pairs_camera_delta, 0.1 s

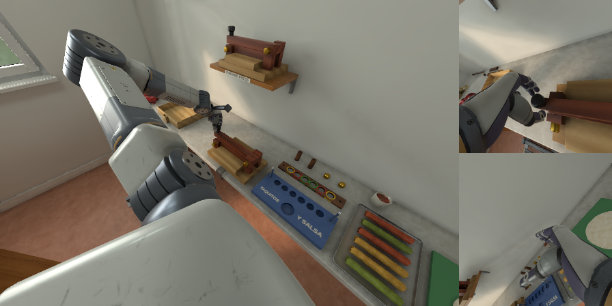R 493 193 183, -21 -64 74, 95 6 31, 96, tips 15 -12 123, 21 106 124, 4 106 125, -13 107 122, -28 104 102. L -63 -136 809, 4 69 73, -22 71 -66, 44, tips 15 -17 124, 23 -77 125, 6 -76 125, -10 -40 66, -22 -39 60. Base. Head 63 46. Camera 634, 0 -69 -72

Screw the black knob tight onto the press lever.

R: position x=+1 y=+0 z=+0 | L: position x=+1 y=+0 z=+0 rotation rx=+0.0 ry=-9.9 rz=-10.3 thumb thumb_x=+0 thumb_y=+0 thumb_z=+0 index index_x=+0 index_y=+0 index_z=+0 middle middle_x=+0 middle_y=+0 middle_z=+0 ring ring_x=+0 ring_y=+0 ring_z=+0 little little_x=+0 little_y=+0 little_z=+0 | base forward=+0 left=+0 turn_left=+0.0 | head pan=-0.1 tilt=+0.0
